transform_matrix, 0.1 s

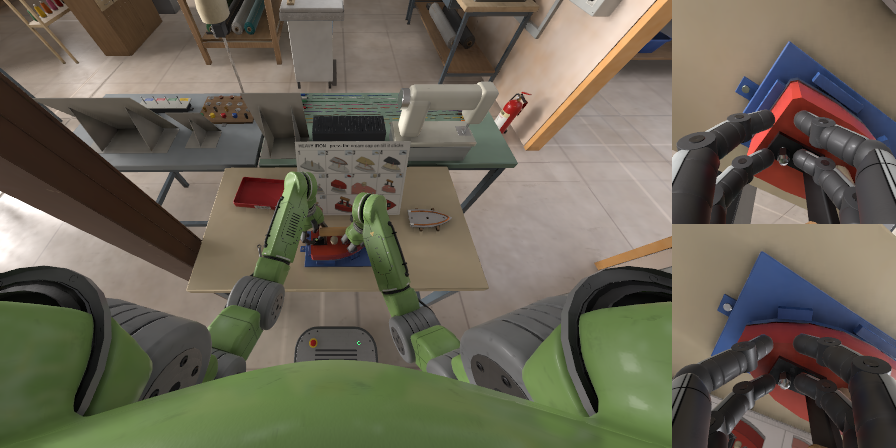R 441 -72 90, 9 6 -99, -55 84 0, 15, tips 18 -16 147, 18 15 147, -18 16 146, -18 -16 146. L 467 82 90, -10 -6 -99, 55 -83 -1, 14, tips 18 15 147, 18 -15 147, -18 -16 147, -18 16 147. Base. Head 0 60. Camera 99 0 820, 50 0 -87, 0 -100 0
right matrix: -0.830 -0.550 0.092 0.441 -0.547 0.835 0.059 -0.072 -0.110 -0.001 -0.994 0.090; gripper: 0.015; thumb: 0.018 -0.016 0.147; index: 0.018 0.015 0.147; middle: -0.018 0.016 0.146; ring: -0.018 -0.016 0.146
left matrix: 0.826 0.555 -0.098 0.467 0.551 -0.832 -0.059 0.082 -0.114 -0.005 -0.993 0.090; gripper: 0.014; thumb: 0.018 0.015 0.147; index: 0.018 -0.015 0.147; middle: -0.018 -0.016 0.147; ring: -0.018 0.016 0.147
base: 0.000 0.000 0.000
head: 0.001 1.049

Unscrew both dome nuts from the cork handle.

right matrix: -0.829 -0.552 0.091 0.442 -0.549 0.834 0.059 -0.072 -0.109 -0.001 -0.994 0.090; gripper: 0.009; thumb: 0.018 -0.012 0.147; index: 0.018 0.011 0.147; middle: -0.018 0.013 0.146; ring: -0.018 -0.013 0.146
left matrix: 0.825 0.557 -0.098 0.467 0.553 -0.831 -0.060 0.082 -0.115 -0.004 -0.993 0.089; gripper: 0.007; thumb: 0.018 0.010 0.147; index: 0.018 -0.011 0.147; middle: -0.018 -0.011 0.147; ring: -0.018 0.011 0.147
head: 0.001 1.047
